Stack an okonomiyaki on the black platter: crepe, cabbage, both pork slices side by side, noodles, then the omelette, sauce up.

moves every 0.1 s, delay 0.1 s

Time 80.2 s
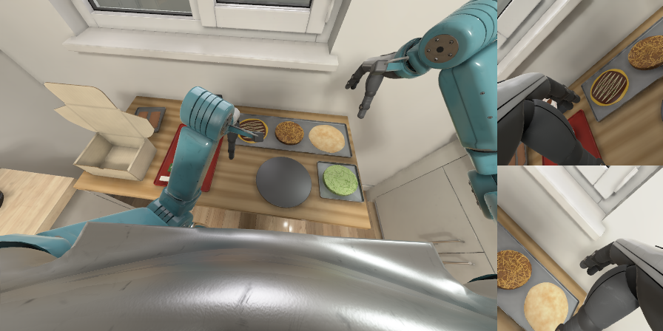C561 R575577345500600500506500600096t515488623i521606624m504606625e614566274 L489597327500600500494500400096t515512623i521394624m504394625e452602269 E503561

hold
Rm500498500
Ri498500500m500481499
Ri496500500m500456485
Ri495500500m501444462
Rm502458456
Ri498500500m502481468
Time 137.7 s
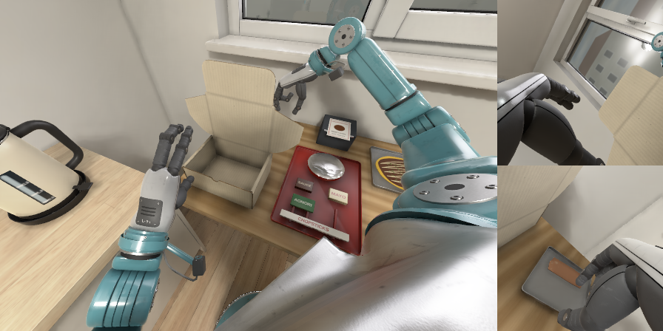C549 R532571374500600500408500539024t515520624i515574625m507544574e596555320 L470558305510520597486597482096t515512623i521394624m504394625e440613198 E466549

R485508510
R470517519
R461521524500499500500
R462521524
R463520524
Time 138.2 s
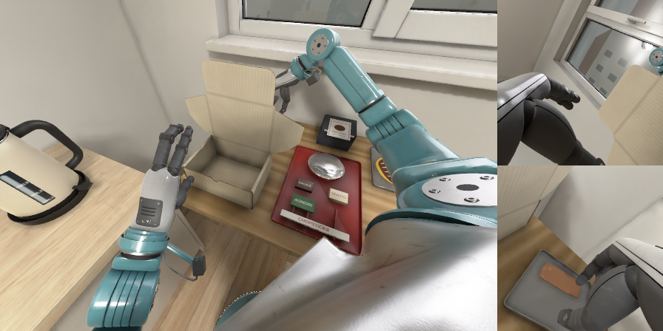C549 R520578382500600499408500538024t515520624i515574625m507544574e586560325 L470558305510520597486597481096t515512623i521394624m504394625e441613198 E466549

R466519523501499500500
R478513515
R492505505
hold
hold
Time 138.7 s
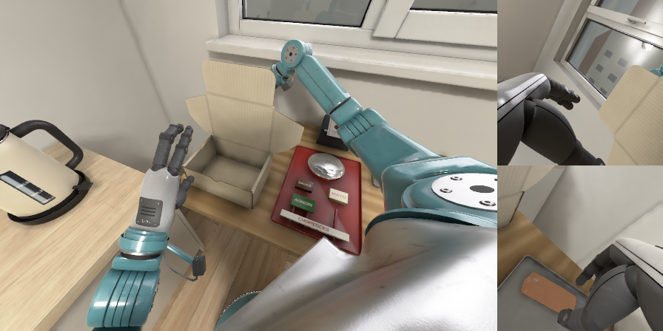C549 R509584389500600499407500537024t515520624i515574625m507544574e571563330 L470558305510520597486597482096t515512623i521394624m504394625e440613198 E466549

hold
R493514503500501500500
R487529506
R484537507500501500500
R485535507
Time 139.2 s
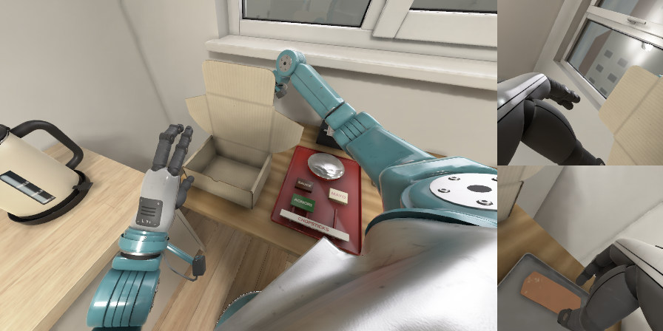C549 R505592391500600499408500538024t515520624i515574625m507544574e569565330 L470558305510520597486597482096t515512623i521394624m504394625e440613198 E466549

R488531504
R491526503
R496519502
R498513501
R500506500
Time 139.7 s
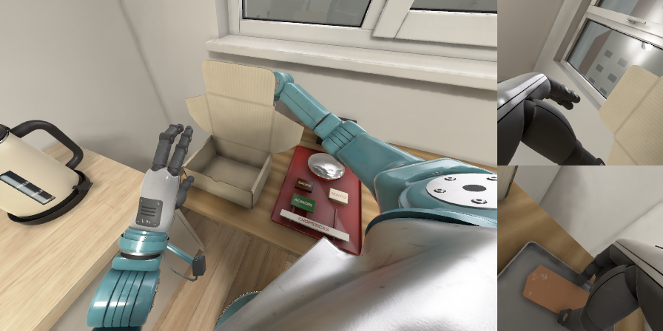C549 R501605393500600500408500539024t515520624i515574625m507544574e563570329 L470558305510520597486597482096t515512623i521394624m504394625e440613198 E466549

hold
hold
R500504500500501500500t501504500i500499500
Rt500506500i500496500
R500504500500500500500
hold
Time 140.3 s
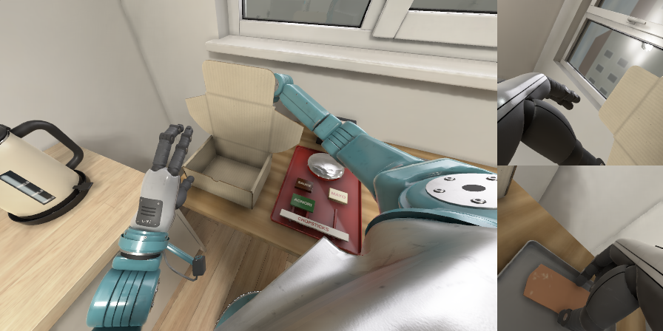C549 R500606393500600500408500540023t514520625i515572625m507544574e563570329 L470558305510520597486597482096t515512623i521394624m504394625e440613199 E466549

Rt501506500i500496501
hold
Rt500506500i500495500
R501505500t500506500i500493500
Rt500506500
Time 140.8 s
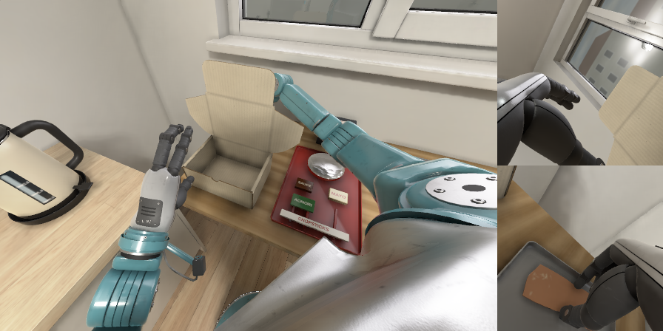C549 R500606393500600500408499539017t515524625i515568626m507544574e563570329 L470558305510520597486597482096t515512623i521394624m504394625e440613199 E466549

Rt500507499i500493499
Rt500507499i501491499
Rt500507499
Ri501494500
Rt500505500i501493500
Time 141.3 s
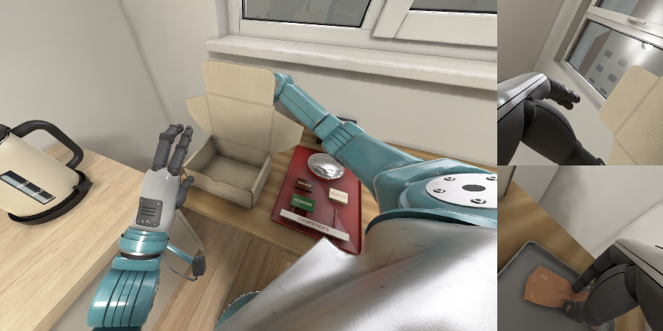C549 R500605394499600500408499539006t515532624i515561626m507544574e563570329 L470558305510520597486597482096t515512623i521394624m504394625e440613199 E466549

Rt500504500i501493500
Rt500504500i501491499
R502505499t500505500i502490498
R502504499t500505500i501495499
R502503499t500506500
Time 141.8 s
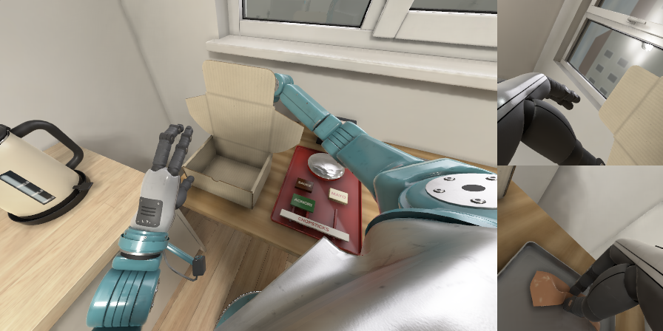C549 R500605394499600501408499539000t515536625i516554626m507544574e563570329 L470558305510520597486597482096t515512623i521394624m504394625e440613198 E466549

Rt500504499i501493498
Rt501508497i502488496m500500499
R501502500t501512495i502483494m500500497
R501500500i502484494
R501497500t501513496m500500497
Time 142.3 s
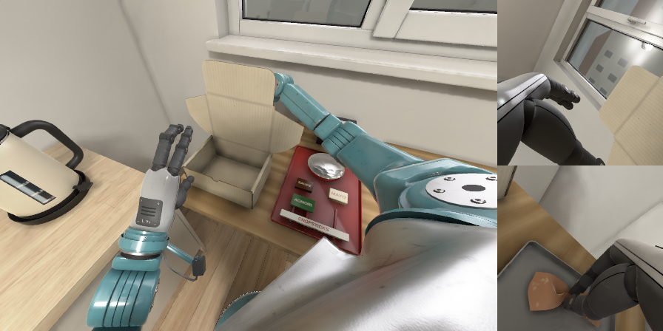C549 R500605393500600500408500539000t515537625i516552626m507544572e563570329 L470558305510520597486597482096t515512623i521394624m504394625e440613198 E466549

R500491500m500500497
R500483500m500500497
R500475500m500500497
R501468500m500500497
R505465497m500500497
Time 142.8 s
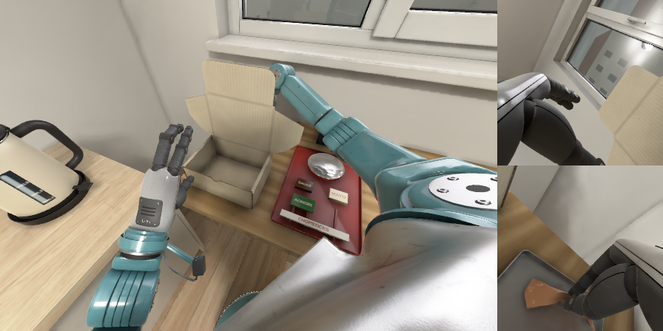C549 R501597393500600500408500539000t515537625i516552626m507544568e563568330 L470558305510520597486597482096t515512623i521394624m504394625e440613198 E466549

R511466493m500500497
R521472487m500500497
R529477483m500501498
R533481480m500501498
R533482480
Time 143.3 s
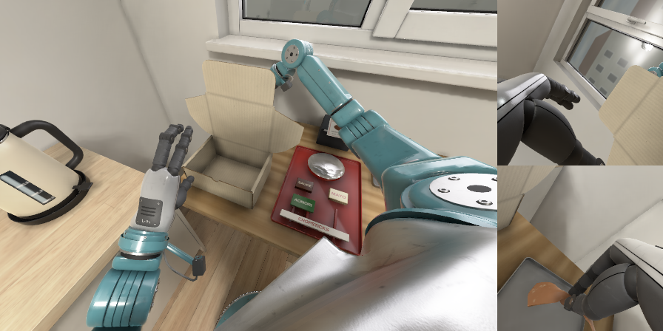C549 R510582387500600501408500539000t515537625i516552626m507545563e572563330 L470558305510520597486597482096t515512623i521394624m504394625e440613198 E466549

R533482479
R534482479e536487487
R534483480
R532484481
R520490488
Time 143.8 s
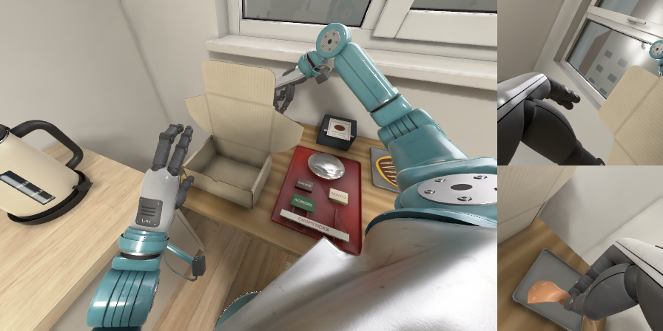C549 R528573376500600501408500539000t515537625i516552626m507545562e591558323 L470558305510520597486597482096t515512623i521394624m504394625e440613198 E466549

hold
hold
R500500501499500500500
R500500500
hold
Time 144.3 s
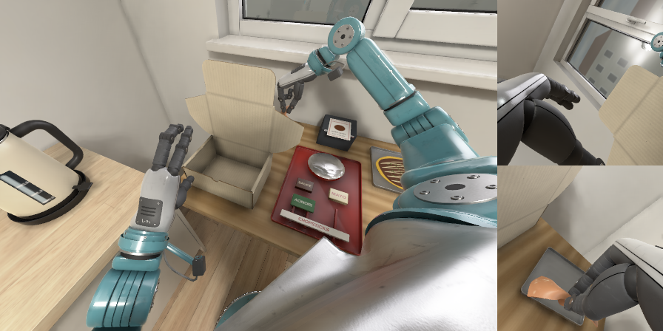C549 R531571374500600500408500539000t515537625i516552626m507545562e596556320 L470558305510520597486597482096t515512623i521394624m504394625e440613198 E466549

hold
R500500500
hold
hold
hold
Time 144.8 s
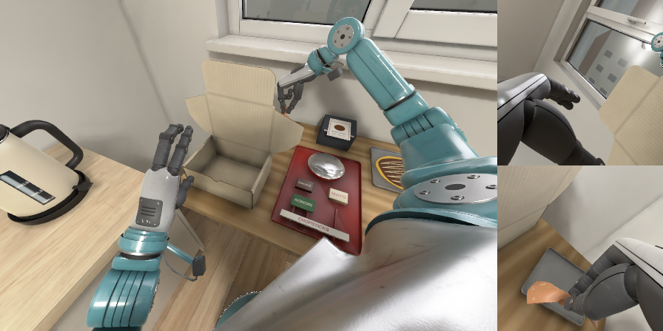C549 R531571374500600499408500539000t515537625i516552626m507545562e596556320 L470558305510520597486597482096t515512623i521394624m504394625e440613198 E466549

B500500499
B499499493
B499498484
B498498474
B497497465
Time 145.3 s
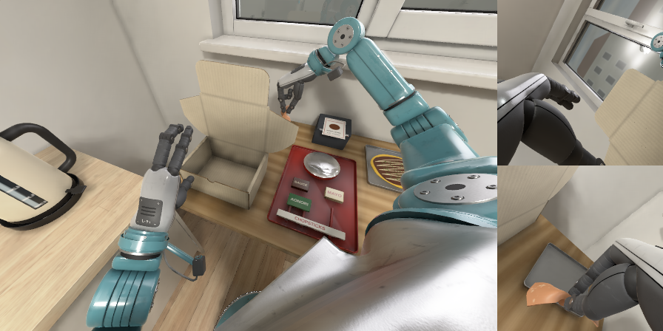C549 R531571374500600500408500539000t515537625i516552626m507545562e594556321 L470558305510520597486597482096t515512623i521394624m504394625e440613198 E466549

B496496456
B496495449
B496495442
B495495435
B494494430
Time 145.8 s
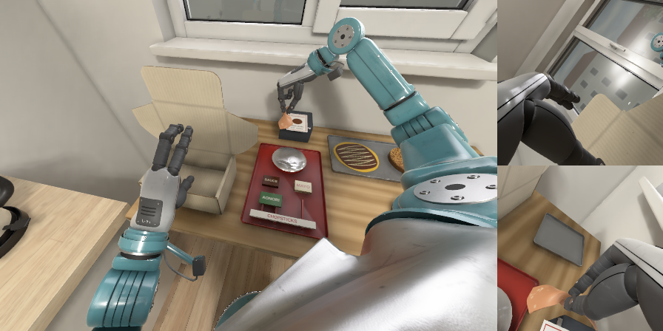C549 R531571374500600500408500539000t515537625i516552626m507545562e593556322 L470558305510520597486597482096t515512623i521394624m504394625e440613196 E466549

B494493426
B494493422
B493493420
B493493419
B493493420
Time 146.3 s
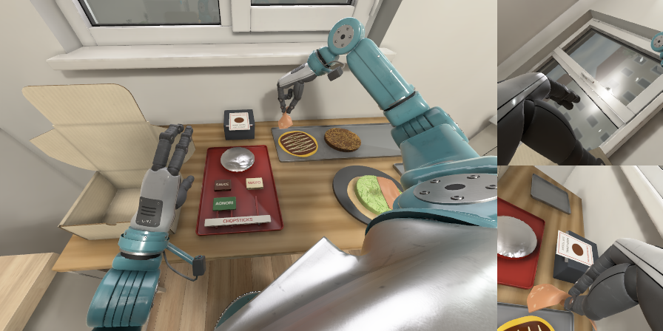C549 R531571374500600500408500539000t515537625i516552626m507545562e592556323 L470558305510520597486597482096t515512623i521394624m504394625e440613196 E466549

B493493421
B494494423
B494494427
B494494432
B495494437
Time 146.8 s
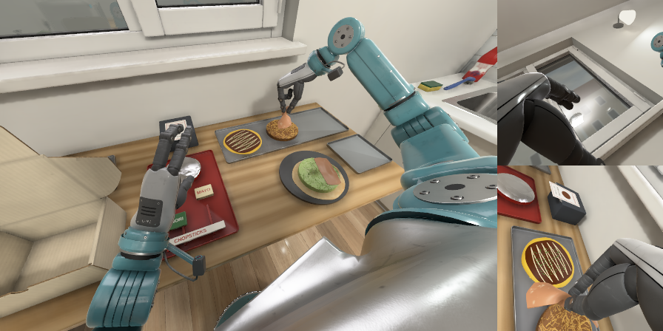C549 R531571374500600500408500539000t515537625i517552626m507545562e592556322 L470558305510520597486597482096t515512623i521394624m504394625e440613196 E466549

B496495443
B496496451
B497497460
B498497468
B498498477
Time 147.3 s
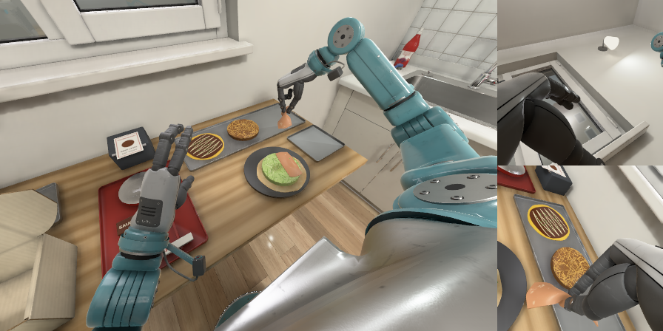C549 R531571374500600500408500539000t514537625i517552626m507545562e594556321 L470558305510520597486597482096t515512623i521394624m504394625e440613198 E466549

B499499487
hold
hold
hold
hold
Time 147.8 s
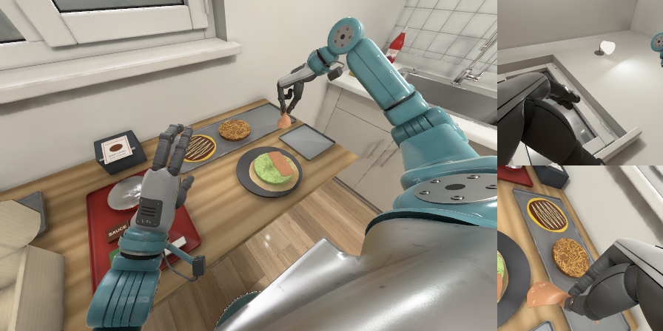C549 R531571374500600499408500539000t514537625i517552626m507545562e596556320 L470558305510520597486597482096t515512623i521394624m504394625e440613198 E466549

hold
hold
hold
hold
hold
